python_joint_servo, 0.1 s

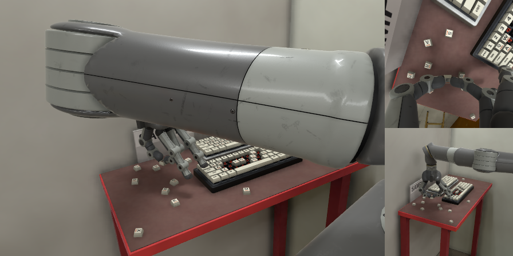R joints -37 81 -79 82 46 99 93, 683 -42 52, -5 -1 -100, -97 -22 6, 9, tips 0 -20 158, 30 114 166, 0 13 160, -30 111 168. Torso joints 745. Camera 44 319 443, 75 -55 -38, -61 -79 -8
arm.servo_j([-0.649, 1.415, -1.386, 1.437, 0.809, 1.734, 1.630])
arm.gripper.move(0.009)
arm.move_thumb(0.000, -0.020, 0.158)
arm.move_index(0.030, 0.114, 0.166)
arm.move_middle(0.000, 0.013, 0.160)
arm.move_ring(-0.030, 0.111, 0.168)
torso.move(0.745)

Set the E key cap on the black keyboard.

arm.servo_j([-0.631, 1.347, -1.342, 1.507, 0.768, 1.661, 1.373])
arm.gripper.move(0.000)
arm.move_thumb(0.000, -0.017, 0.157)
arm.move_index(0.030, 0.110, 0.168)
arm.move_middle(0.000, 0.010, 0.159)
arm.move_ring(-0.030, 0.111, 0.167)
